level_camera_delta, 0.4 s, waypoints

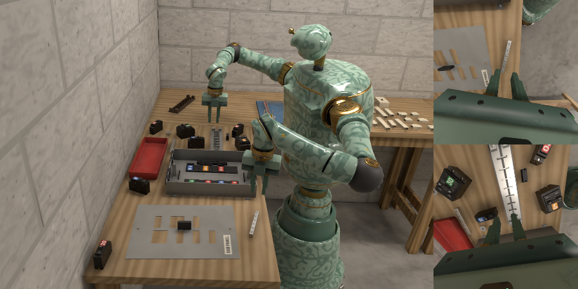R 14 668 1489, -1 100 -1, 100 1 -1, 24. L 157 651 938, 0 100 1, 96 0 -27, 24. Base. Camera 1661, 2 47 88, 100 -4 0

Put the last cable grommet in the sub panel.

R558507563501500499500 L500500500500500500500 B500500500
